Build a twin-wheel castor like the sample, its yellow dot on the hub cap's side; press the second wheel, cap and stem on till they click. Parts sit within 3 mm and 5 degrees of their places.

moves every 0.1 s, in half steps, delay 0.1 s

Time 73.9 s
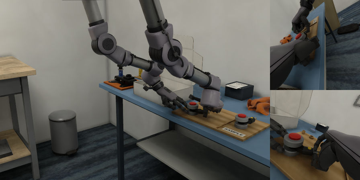C517 R590625559495589546559466573000t515535608i522554609m505545563r488543556l472540551e529537486 L547633580506600497411507545000t555409568i531354595m505460564r480355597l456378585e468541558

R470506516m500500499 L511498491i501496493
R467508518t505523486i498478483 L513500490
R462510519 L514500488r500498497
R461512517 Li501495493r500496495
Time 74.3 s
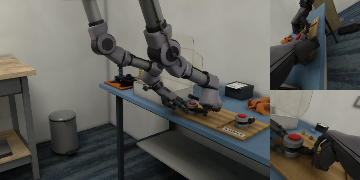C517 R589624561496589546560465572000t514537607i522554608m505545563r488543556l472540551e528537487 L547633580508600497411508545000t555409568i531355595m505460564r480357599l456378585e468541558

Lr499494493
R467512511 L515500490i501495493r499493492
R473510506 L513498490
R480508502 L512498493i501496493r499492490
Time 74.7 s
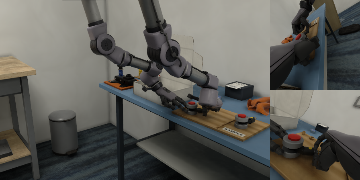C517 R589625561496589546560465572000t514537606i522554608m505545563r488543556l472540551e528537487 L547633580509600497411510545000t555409568i531355595m505460564r480357599l456378585e467541558

R485506502 L510498494r499491489
R488506502 L510496494i501496493r499491488
Li501495493
Lr499495493
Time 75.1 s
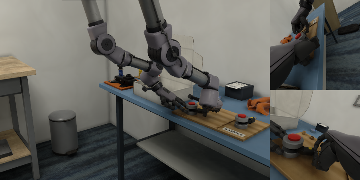C517 R589625560495589546560466572000t514537607i522554608m505545563r488543556l472540551e529537486 L546634580507600497411508545000t555409568i531354593m505460564r480354596l456378585e468541558

Li501496493r499496493
R486504503t505518490i499482488 Li500498496r499496493
R492502502501500502500t501506498i499493497 L506498499500500500500i500502501r499495491
R500500500501502502500t500499500i500499500 L500500500500502500500i499507508
